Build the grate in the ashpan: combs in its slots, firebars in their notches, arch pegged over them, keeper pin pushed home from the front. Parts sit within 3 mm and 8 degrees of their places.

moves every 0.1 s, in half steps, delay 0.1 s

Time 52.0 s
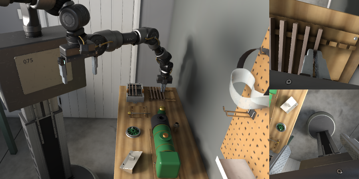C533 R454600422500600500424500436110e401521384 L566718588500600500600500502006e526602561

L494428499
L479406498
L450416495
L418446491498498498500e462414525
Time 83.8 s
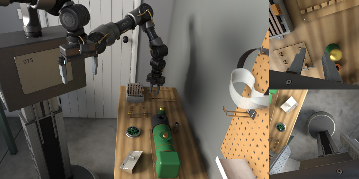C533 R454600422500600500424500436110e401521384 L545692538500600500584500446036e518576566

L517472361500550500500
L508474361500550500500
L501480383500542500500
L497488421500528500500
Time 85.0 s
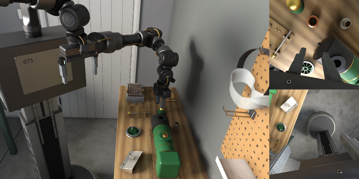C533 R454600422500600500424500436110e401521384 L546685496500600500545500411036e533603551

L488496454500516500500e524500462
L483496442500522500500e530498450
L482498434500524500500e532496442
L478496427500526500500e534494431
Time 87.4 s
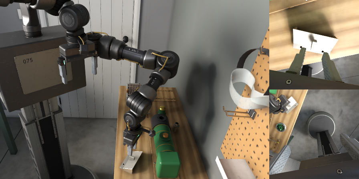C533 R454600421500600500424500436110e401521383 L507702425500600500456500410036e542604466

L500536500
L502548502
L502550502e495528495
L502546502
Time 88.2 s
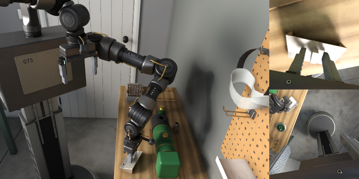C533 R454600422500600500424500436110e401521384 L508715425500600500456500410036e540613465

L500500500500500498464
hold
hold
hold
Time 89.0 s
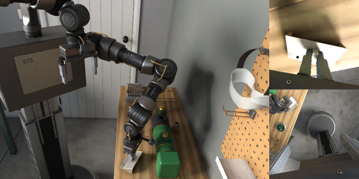C533 R454600422500600500424500436110e401521384 L508715426500600500456500410012e540613465

L500438498
L500406498
L498392500
L498400500
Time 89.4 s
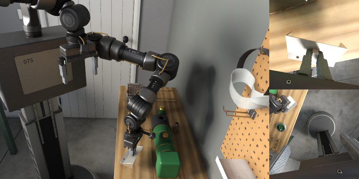C533 R454600421500600500424500436110e401521384 L508700425501600500456500410012e542603466

L500422500
L500458500500500502500
L500482500
hold
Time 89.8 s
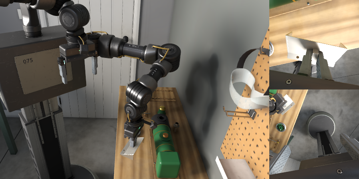C533 R454600422500600500424500436110e401521384 L508690426500600500456500410012e543596468

hold
hold
hold
hold
L498498498
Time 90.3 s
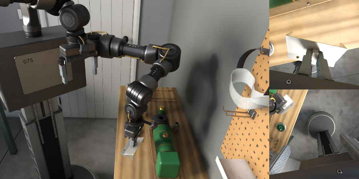C533 R454600422500600500424500436110e401521384 L508690425500600500456500410012e543596468

hold
L498496498
hold
hold
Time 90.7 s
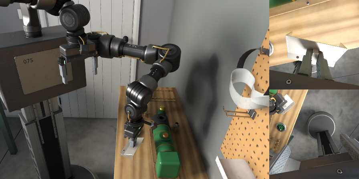C533 R454600421500600500424500436110e401521384 L507690425500600500456500410012e542596468

hold
B499500501
B495500508
B487500521
L499496504 B477499537
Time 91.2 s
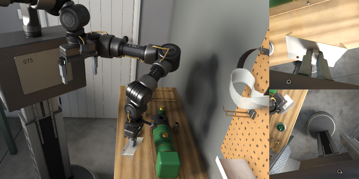C533 R454601422500600500424500435110e401521385 L507690427500600500457500410012e541596472

B468499551
R495496513 L496494511 B460498563
L496494509 B455497572
R495498505 Le500490500 B452496578
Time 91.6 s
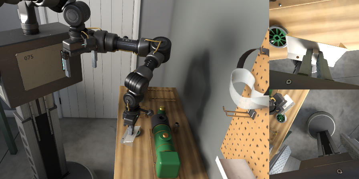C533 R451600443500600500435500424110e405521399 L503690455500600500471500404012e528596508

L498496500500498500500 B451496578
R498500498 B452496574
B455497569
B460498560
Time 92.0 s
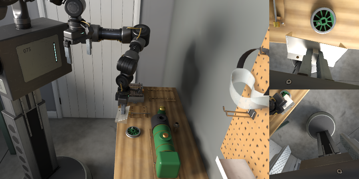C533 R441600471500600500453500412110e407521417 L490690494500600500494500400012e503595550

B467498550
R501500494 B476499538
L503500493 B486499522
R506502490
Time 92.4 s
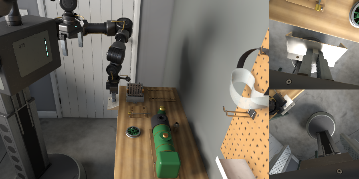C533 R432600486500600500465500406110e405521427 L477690516500600500507500400012e486595570

L504498491
hold
L502496498500502500500
hold
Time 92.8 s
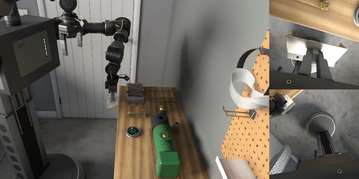C533 R433601485500600500466500406110e405521426 L477690515500600500507500400012e486595569

hold
hold
L500498498
hold
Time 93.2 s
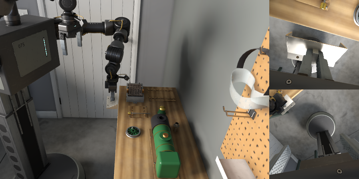C533 R432600486500600500466500406110e405521426 L477690516500600500507500400012e486595570

hold
hold
L510496526500514500500
L522496553500532500500
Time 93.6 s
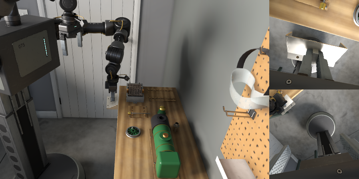C533 R432600486500600500466500406110e405521426 L477690516500600500506500400012e486595571

L539496584500548500500
L545496601500558500500
L552496614500566498500
L552496617500570498500e457488602
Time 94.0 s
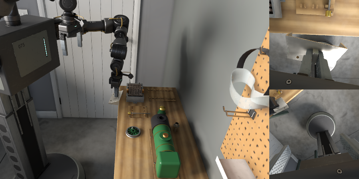C533 R432600486500600500466500406110e405521426 L484690532500600500473500404012e480594589

L552496617500570498500e455484592
L552496617502572500500
L552494616502572500500
L552496617502572500500
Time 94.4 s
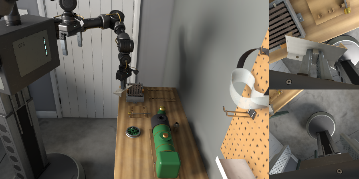C533 R432600486500600500466500406110e406521426 L495690555500600500432500427012e472591606

L552496617502570498500
L552496617502570498500
L551496610502570500500
L547498600502568500500
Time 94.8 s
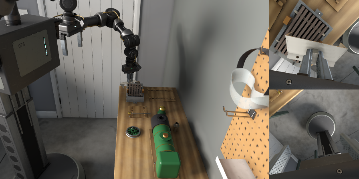C533 R432600486500600500466500406110e406521426 L505690578501600500406501465012e464591615

L535510576502552500500
L524522554502536500500
L513536530502518500500
L507540515
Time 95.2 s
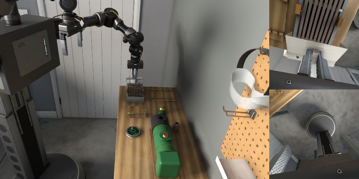C533 R432600486500600500466500406110e405521426 L511693593501600501400501497012e464593616

L503528503
L500510500
hold
hold
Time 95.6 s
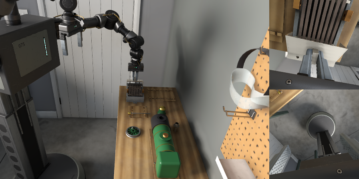C533 R432600486500600500466500406110e405521426 L512698594501600501400501498012e464595616

hold
hold
L502500500498500500500
L504504499496500501500
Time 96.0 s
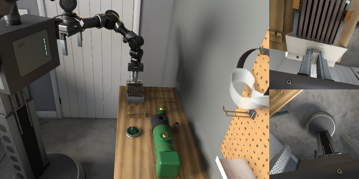C533 R432600486500600500466500406110e405521426 L512698594501600500400501498012e464596616

L502506500496500501500
L500508500
L498510500
L498510498
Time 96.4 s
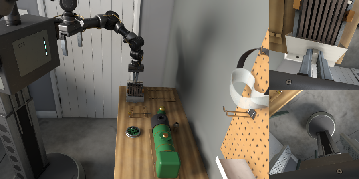C533 R432600486500600500466500406110e405521426 L513701594501600498400500498012e465597615

hold
hold
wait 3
L500504500
L500510500
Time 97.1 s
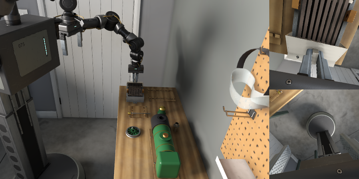C533 R432600486500600500466500406110e405521426 L513702594501600498400501498012e465598615

L498512500
L500510498500500500520
hold
hold
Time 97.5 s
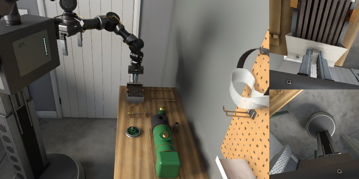C533 R432600486500600500466500406110e405521426 L513704594500600498400500498021e466599614

L498502500
L498498500
L498474498
L497448488500496500500
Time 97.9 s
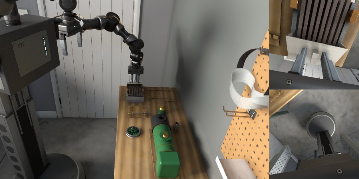C533 R432600486500600500466500406110e405521426 L512704594500600498400500498032e465598615

L494448456500476500500
L488468419500452500500
L484490391500436502500
L483498377500428502500
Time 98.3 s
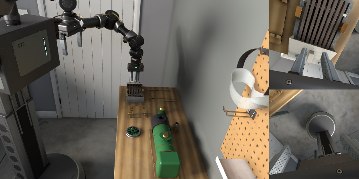C533 R432600486500600500466500406110e405521426 L511696584501600498403501477032e467596613

L482502373500426502500
L482500373500424502500
L481500375500424502500
L480500373500426500500e546512418
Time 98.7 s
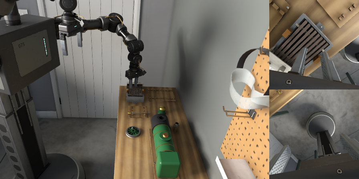C533 R432600486500600500466500406110e405521426 L508696559500600499425500434032e475599600

L482500371500426500500e544510411
L482502373500424500500
L484502379500424500500
L485508385500428500500
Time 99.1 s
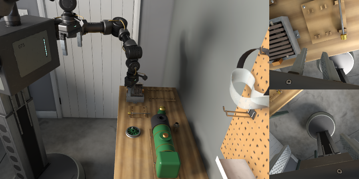C533 R432600486500600500466500406110e405521427 L504696535501600500466500406032e483601583

L488530408500444500500
L489554433500462500500
L494568464500478500500
L499562484
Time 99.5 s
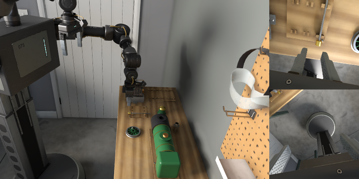C533 R432600486500600500466500406110e405521427 L502703518501600501500501400032e485609569

L500538500
L500514500
hold
hold
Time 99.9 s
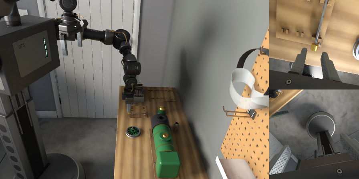C533 R432600486500600500466500406110e405522427 L502710517501600500502500400032e485612568

L500500500
hold
hold
hold
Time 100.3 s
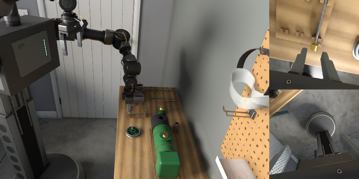C533 R432600486500600500466500406110e405522427 L502710517501600500502500400032e485612568

hold
L500498500
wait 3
L500518500
L498538500
